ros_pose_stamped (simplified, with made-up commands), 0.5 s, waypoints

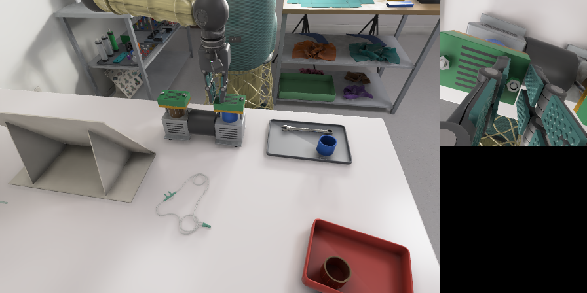R 755 -3 175, 0 1 -100, -4 -100 -1, 20. Base. Camera 1402 114 603, -69 -13 -71, -13 99 -5
pose: {position: {x: 0.7551, y: -0.0029, z: 0.1751}, orientation: {x: -1.000, y: 0.022, z: -0.002, w: 0.004}}
gripper: {position: 0.0202}
base: {forward: 0.0000, left: 0.0000, turn_left: 0.000}

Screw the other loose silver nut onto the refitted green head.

pose: {position: {x: 0.7549, y: -0.0027, z: 0.1750}, orientation: {x: -1.000, y: 0.025, z: -0.002, w: 0.003}}
gripper: {position: 0.0002}
base: {forward: -0.0002, left: 0.0000, turn_left: 0.000}
